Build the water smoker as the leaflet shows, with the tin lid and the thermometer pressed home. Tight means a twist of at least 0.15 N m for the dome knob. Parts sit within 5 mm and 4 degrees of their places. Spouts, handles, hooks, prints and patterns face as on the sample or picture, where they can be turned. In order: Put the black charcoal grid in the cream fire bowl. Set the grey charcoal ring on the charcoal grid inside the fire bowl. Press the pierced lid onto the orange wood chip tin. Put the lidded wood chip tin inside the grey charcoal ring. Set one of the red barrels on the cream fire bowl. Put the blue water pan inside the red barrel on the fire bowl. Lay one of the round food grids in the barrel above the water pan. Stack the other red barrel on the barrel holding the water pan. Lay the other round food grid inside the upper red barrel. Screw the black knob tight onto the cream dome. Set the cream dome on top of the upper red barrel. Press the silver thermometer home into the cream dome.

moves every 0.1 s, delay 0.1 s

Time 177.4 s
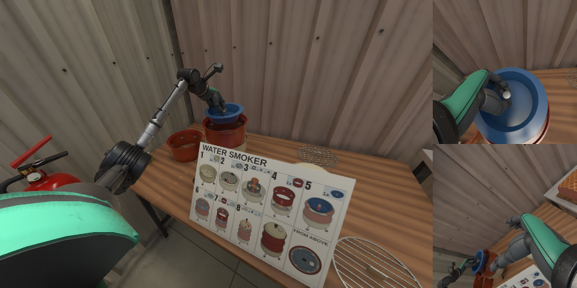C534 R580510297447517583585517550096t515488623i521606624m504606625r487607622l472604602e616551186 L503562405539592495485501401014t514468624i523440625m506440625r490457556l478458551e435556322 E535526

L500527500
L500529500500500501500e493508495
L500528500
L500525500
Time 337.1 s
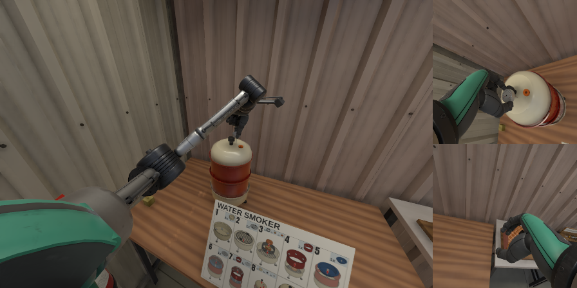C527 R659572280492590542566473570040t515519624i523574626m506574625r490540566l479539559e614537165 L524558389482598506502507400016t516474624i516431625m506455563r490457556l478458550e464554327 E532526

L511503506497500499500
L504502503
L501501502500500500500
L500501501
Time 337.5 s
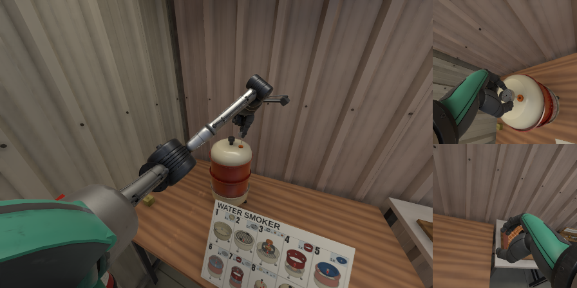C527 R659571280492590542566473570040t515519624i523574626m506574625r490540566l479539559e614537165 L529560391481598502502502400016t516474624i516431625m506455563r490457556l478458550e472550326 E532526

Lt501476493
hold
hold
hold
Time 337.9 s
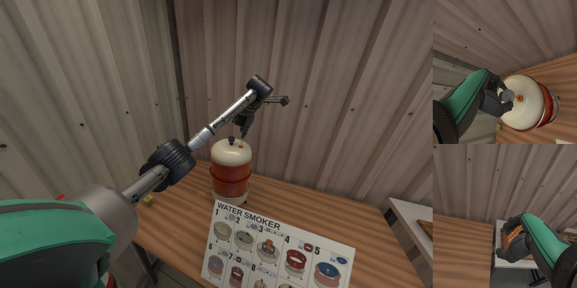C527 R659571280492590542566473570040t515519624i523574626m506574625r490540566l479539559e614537165 L529560392481598502502502400017t516475624i516431625m506455563r490457556l478458550e472550326 E532526

hold
L499500500
Lt502477493i503524492
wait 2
L499502499500501500500
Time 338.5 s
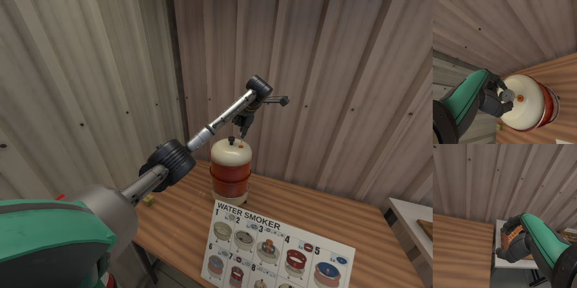C527 R659571280492590542566473570040t515519624i523574626m506574625r490540566l479539559e614537165 L528560392481598502502502400017t516475624i517431625m506455563r490457556l478458550e472550326 E532526

L499505499500502500500t502475492i502526491
L500509500
L500511500500501500500e495504501
L500512500
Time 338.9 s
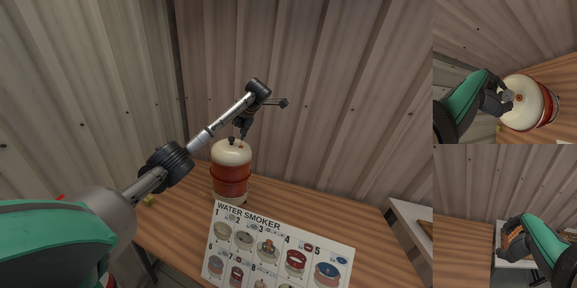C527 R659571280492590542566473570040t515519624i523574626m506574625r490540566l479539559e614537165 L528562391481598502500502400017t516475624i517431625m506455563r490457556l478458550e471552326 E532526

L499513500
L500513500
L500513500
L500514500t503476493i502524492
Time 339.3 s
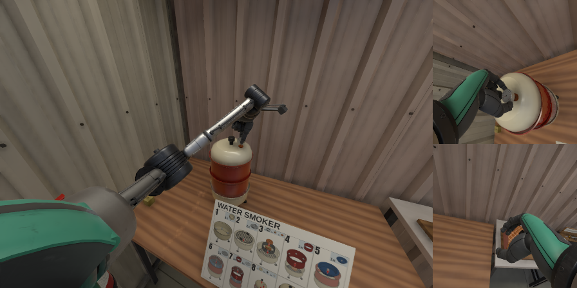C527 R659571280492590542566473570040t515519624i523574626m506574625r490540566l479539559e614537165 L528567392481598503499503400016t515475624i517431625m506455563r490457556l478458550e469554326 E532526

L499512500
L499513500
L500515501
L500514502t503478494i504523493
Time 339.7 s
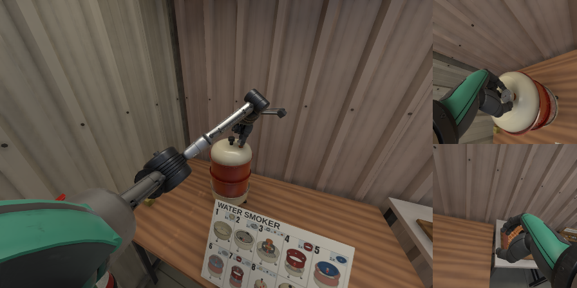C527 R659571280492590543566473570040t515519624i523574626m506574625r490540566l479539559e614537165 L528570392482598503499503400016t515475624i514431625m506455563r490457556l478458550e468556326 E532526

L499512501
Lt502478493i504522493
L499506500
Lt502477493i504524492
